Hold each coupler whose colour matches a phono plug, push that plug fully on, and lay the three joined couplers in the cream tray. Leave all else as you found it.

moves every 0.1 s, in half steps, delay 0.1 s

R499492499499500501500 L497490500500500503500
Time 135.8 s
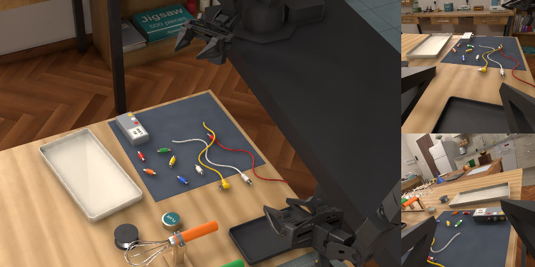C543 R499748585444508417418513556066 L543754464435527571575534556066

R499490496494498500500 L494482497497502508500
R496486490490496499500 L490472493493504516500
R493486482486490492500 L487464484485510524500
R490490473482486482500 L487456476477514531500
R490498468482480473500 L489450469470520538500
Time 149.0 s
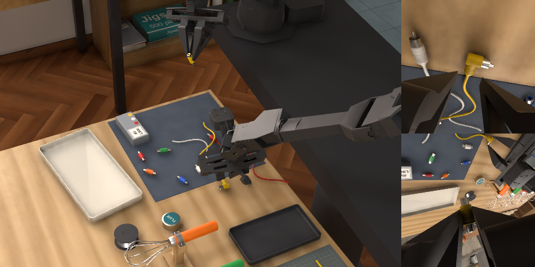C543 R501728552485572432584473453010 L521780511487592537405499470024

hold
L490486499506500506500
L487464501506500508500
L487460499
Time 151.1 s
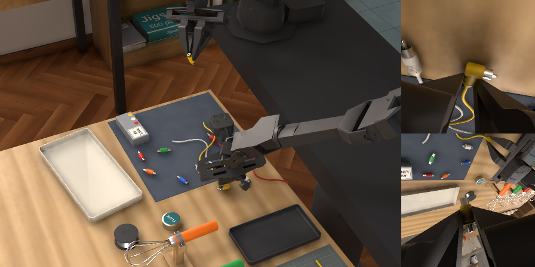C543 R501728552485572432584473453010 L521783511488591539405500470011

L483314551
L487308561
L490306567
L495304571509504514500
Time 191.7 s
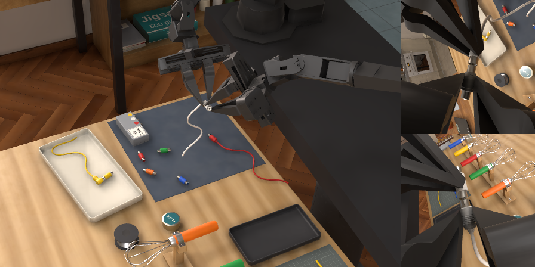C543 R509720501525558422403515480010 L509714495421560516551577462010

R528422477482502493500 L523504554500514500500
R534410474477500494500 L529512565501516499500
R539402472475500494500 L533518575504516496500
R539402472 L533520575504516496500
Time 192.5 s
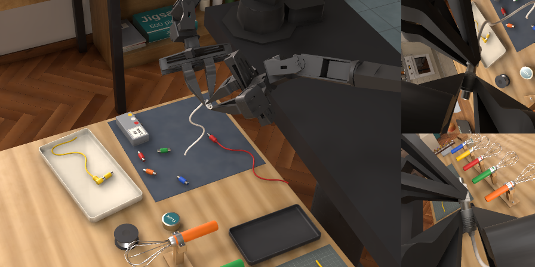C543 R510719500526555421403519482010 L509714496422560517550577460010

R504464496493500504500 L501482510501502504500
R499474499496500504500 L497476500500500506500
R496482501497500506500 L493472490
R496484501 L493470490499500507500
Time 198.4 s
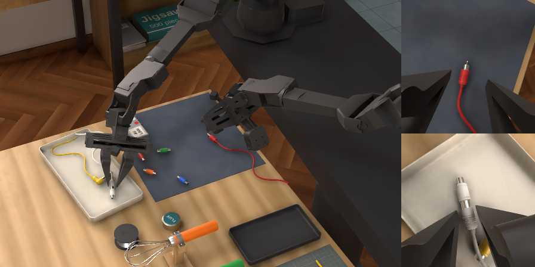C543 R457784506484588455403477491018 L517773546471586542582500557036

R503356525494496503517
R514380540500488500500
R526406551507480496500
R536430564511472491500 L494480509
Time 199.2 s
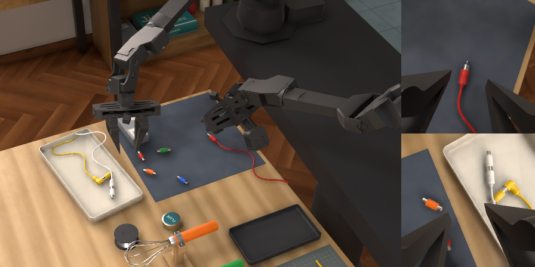C543 R465771520498593463404488473035 L517773546471586542582500557036

R521452535501482490500
R510450518
R501448504
hold
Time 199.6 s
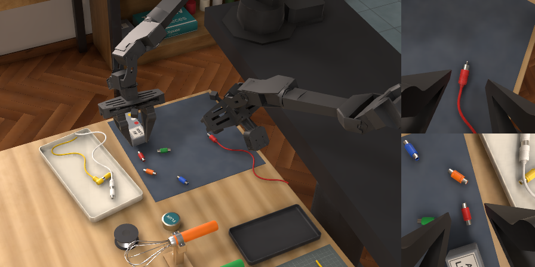C543 R471772529513595471408500460035 L517773546471586542582500557036

hold
R496472496494500503488 L492486509504500504488
R496498499497500500500 L489492511
R497516500 L486504514501500504500
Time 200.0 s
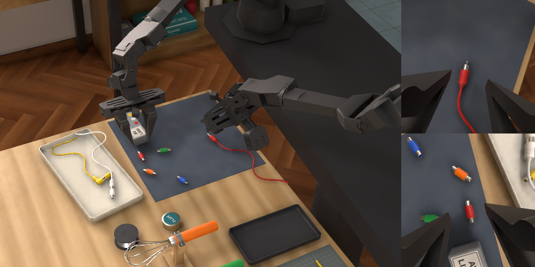C543 R472773530514595472409502459035 L517773546471586542582500557026

R497530503 L483510517
R499542504499502499500 L483518517
R499540504 L487520516
R500532503 L489514514
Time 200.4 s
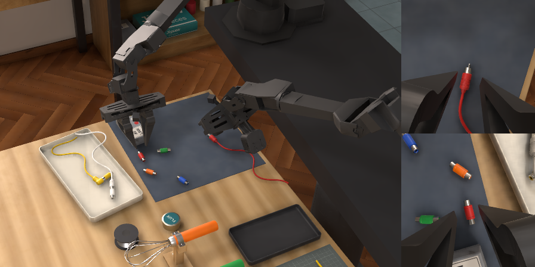C543 R472777531515595471409502459023 L516777547471586541582500557024

R499522501 L489504514
R497510500497500500500 L490494513
hold
hold
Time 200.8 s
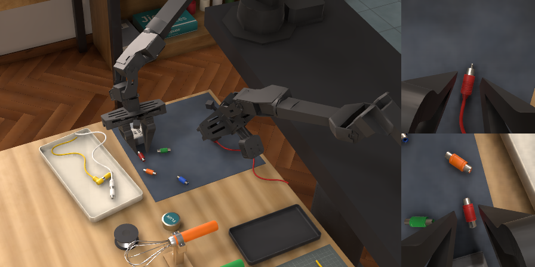C543 R472782531515595471409502460023 L515781547471587541582500557024

hold
R494492494500500503500 L497492508503500503500
R494492492501500504500 L500502506501500501500
R493496487 L501510507
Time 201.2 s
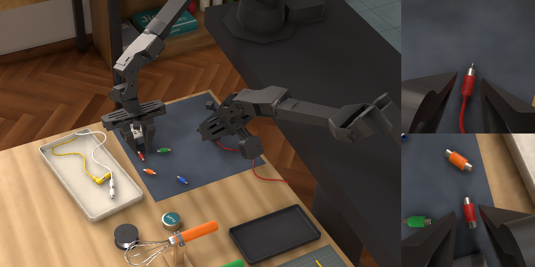C543 R472783532516595472409503459023 L515782547471587541582500557024

R493498484500498506500 L501510507
R494498486 L499500510503500503500
R496498487 L493488513504500504500
hold
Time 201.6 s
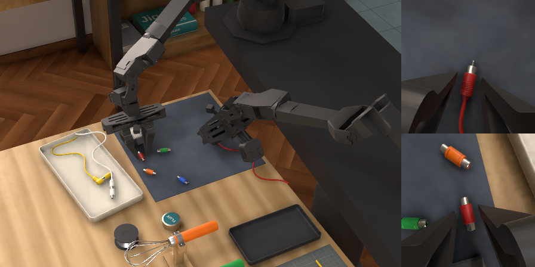C543 R472785531515595474409503459023 L515785547471587541582500557024

R494488486496500504476 L493486513504500504476
hold
hold
hold
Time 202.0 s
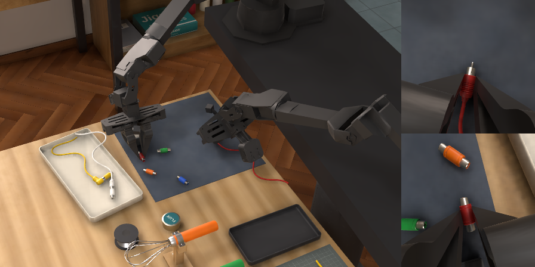C543 R472786531514595474409502459010 L515785548471586541582501557011

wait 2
R491450486493500507500 L492446509506500506500
R487416484490500507500 L490408504507500507500
R489390486490502507500 L493376501
R496366487487502504500 L496346496
R507354484483504500500 L500320489
R525354483476506493500 L508310477
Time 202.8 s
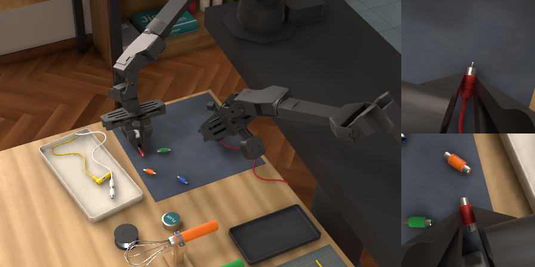C543 R472780531514595473409502459010 L516780547472587540582500557011

R548356477467510487500 L520308469
R566358470460514480500 L528306463507500510500
R578358467456516479500 L534306457
R585356463453518476500 L539310452
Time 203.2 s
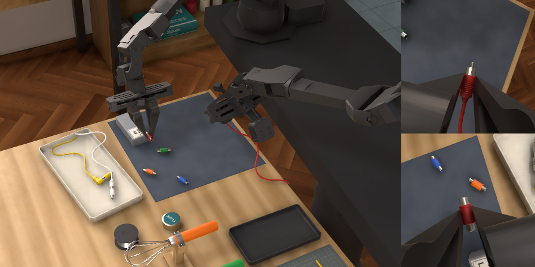C543 R479766529521590463407506463010 L520762542472587541582500557011

R588354463453520476500 L541316445
R590354463453520476500 L541324442506500511500
R588358466455522475500 L532336442503504517500
R585364469457520478500 L521352445500508525500
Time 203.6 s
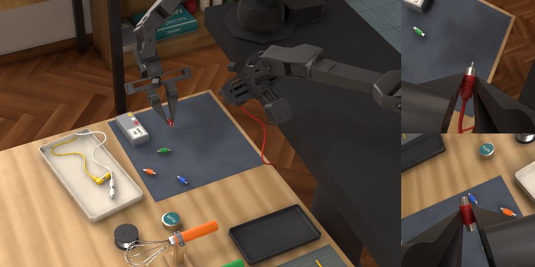C543 R492751525529577443405514471010 L526742535471587540582501557011

R571380474465516482500 L503372449494512534500
R555398481470512487500 L489388452489516542500
R534420489 L477398455486520548500
L473404456483522551500
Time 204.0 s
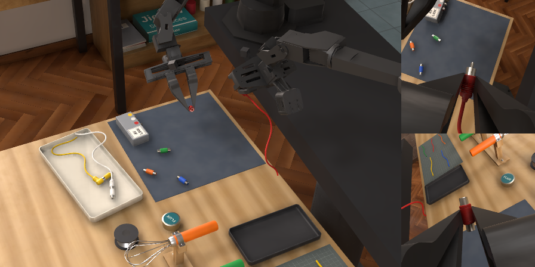C543 R502740521532564430405521477010 L529730528465586538584511552011

L472408455482522550500
L472412455480522548500
L470418453478522548500
R503456497 L472424452476522547500
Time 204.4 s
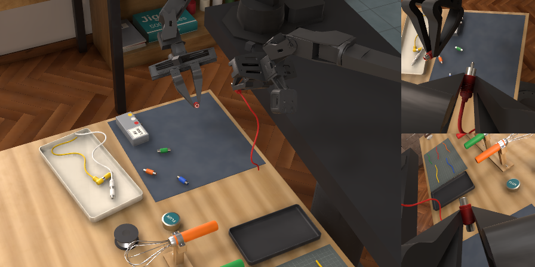C543 R505736520532560427405524478010 L524723521450580532585538537011

L472430452475522545500
L473434453472524543500
L472436455470524541500
L472440455469524543500
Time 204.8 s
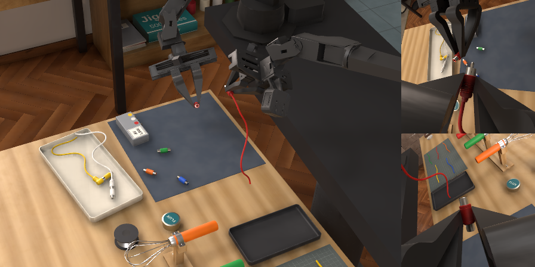C543 R505736520532560427405524478010 L520720514439574527579559518011

L472442455469524540500
L473448453468524538500
L472470455465524533500
L469494455462524527500
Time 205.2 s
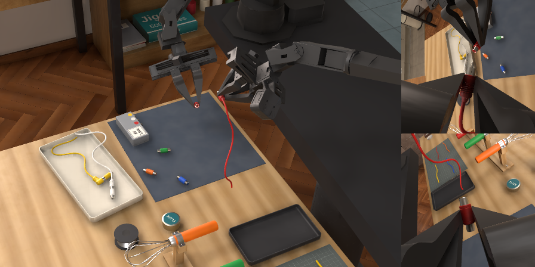C543 R505736520532560427405524478010 L515719508430568521569572495011

L470504456460524526500
L470508459459526524500
L467506473463524523500
L465502490466522520500
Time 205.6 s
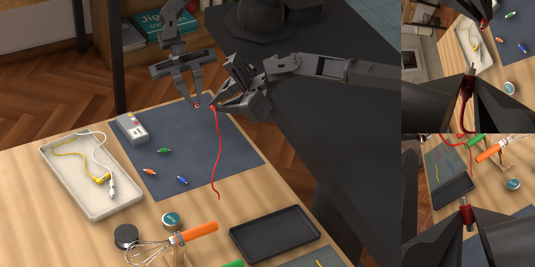C543 R505736520532560427405524478010 L511720503425564517559576473011

L468506519476516516500
L470508544484510510500
L478504559
L485506561
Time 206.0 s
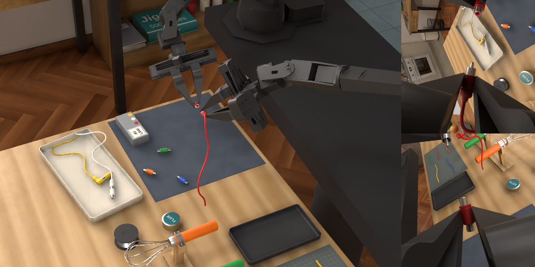C543 R505736520532560427405524478010 L506724502421560514548574453011

L490502550
L492498537
L494492523
hold
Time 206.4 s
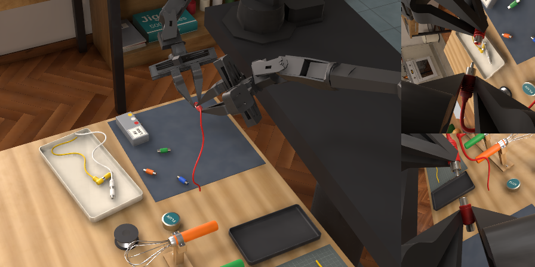C543 R505736520532560427405524478010 L505727509421560514547574452011

hold
hold
hold
hold
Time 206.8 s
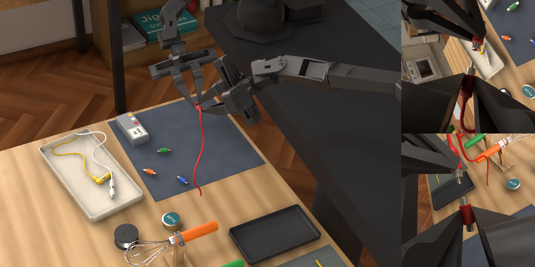C543 R505736520532560427405524478010 L504728510421560514547574452011

hold
hold
hold
hold
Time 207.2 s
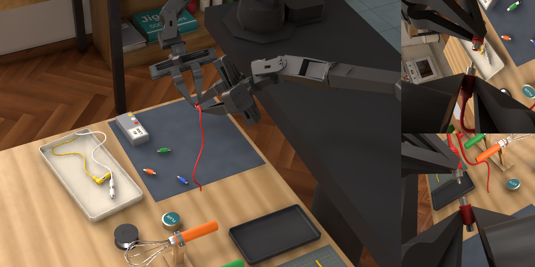C543 R505736520532560427405524478010 L504728510421560514547574452011

hold
hold
hold
hold
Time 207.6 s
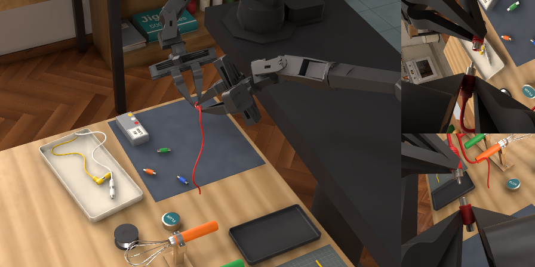C543 R505736520532560427405524478010 L504728510421560514547574452011

hold
hold
hold
hold
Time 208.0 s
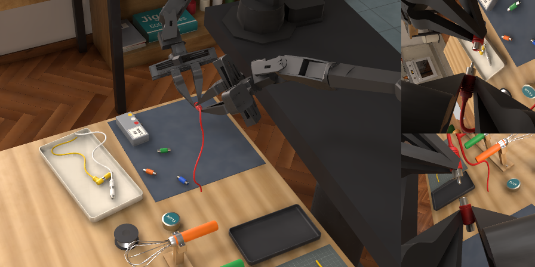C543 R505736520532560427405524478010 L504728510421560514547574452011

hold
hold
R504456496490502501500 L501486507500502503500
R507454493490502499500 L506488508500504503500
R508454491492502497500 L507488510499506501500
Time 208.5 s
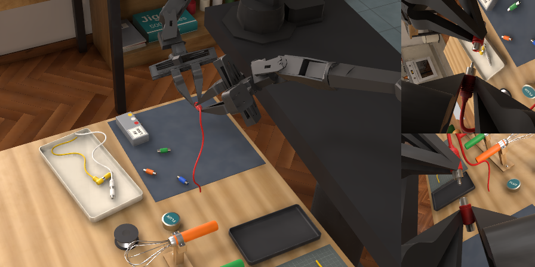C543 R505736520532560427405524478010 L504728510421560514547574452011

R511452491492502497500 L507488510499508501500
L506488508
hold
L503484506
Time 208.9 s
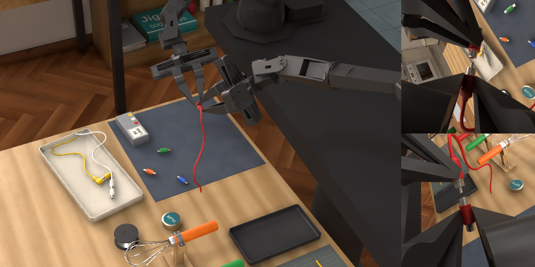C543 R506736520533558426406527479010 L505728511422561515547573450011

hold
L503482506
R504458496 L501478507501502504500
L500476508503504506500
R507458496490498501500 L500476511
R508456494 L500478511504504504500
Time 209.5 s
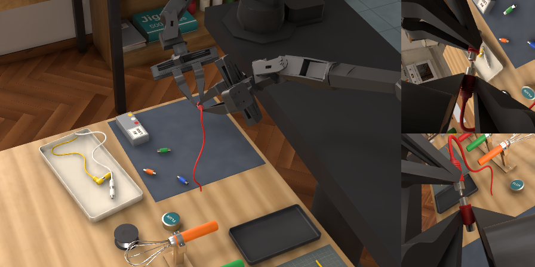C543 R506735519533558426406527479010 L505729512422560516546573449011

R510454493490500499500 L503480511503504503500
R510456493 L504480513503504503500
hold
R507456496 L503480508
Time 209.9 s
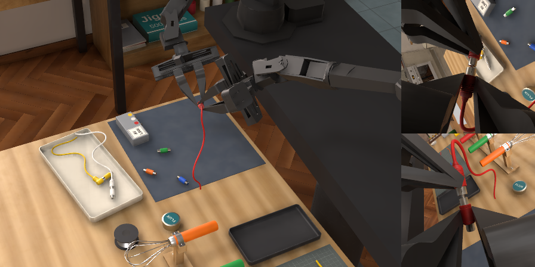C543 R507735519534557425406528479010 L506729512422560517546573449011

hold
hold
hold
hold
hold
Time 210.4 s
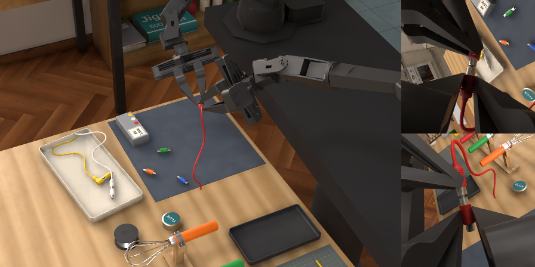C543 R507735519534557425406528479010 L506729512422560517546573449011

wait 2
R508448491489500500500 L509486517503506503500
R513438487487502499500 L514492525503508500500
R515424482483502497500 L524502541503512500500
R521410476479502496500 L533512555503514497500
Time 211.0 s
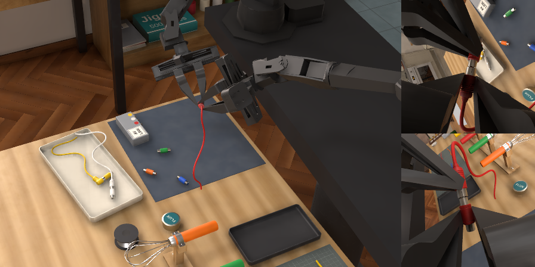C543 R507735519534557425407529479010 L506729513422560517545573448011

R523398472476502496500 L543520565501516496500
R525390469473502496500 L550528575503516494500
R527388470 L551528576
R523394474 L548526571
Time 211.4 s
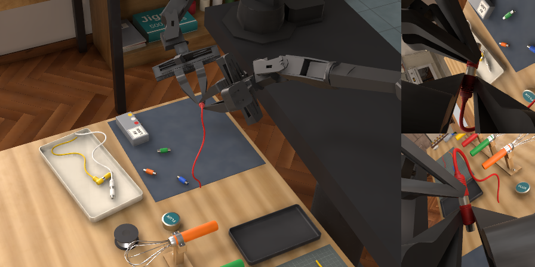C543 R508733518535554424407532480010 L506729514422560518544573448011

R517410480479500501500 L538516555501512496500
R514428486483500503500 L526504540501510499500
R510442493487498504500 L517492525501508501500
R506456497493498504500 L509484514500504503500
R503466503494498506500 L501476504501502504500
R500474506497498506500 L496470496500500506500
R500476506 L493468493
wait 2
L491468492501500507525
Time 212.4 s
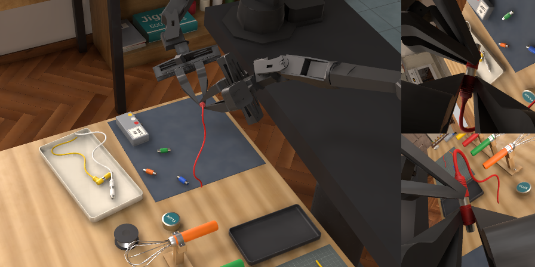C543 R508734518535555424407531479010 L506729514423561518544573447011

hold
L493468493
hold
L500466500
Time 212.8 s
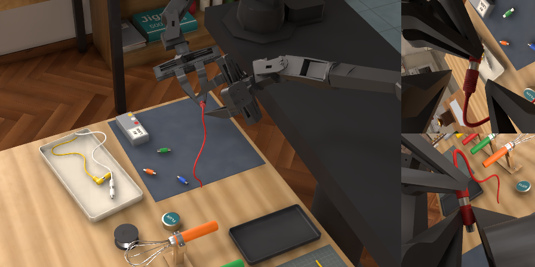C543 R508734519535555425407531479010 L506729513422560518544572447036

L513454501506502506500
R496470501 L528438503509502506500
R487474499494500509500 L551422500510504507500
R475476494493498513500 L568400494510506510500
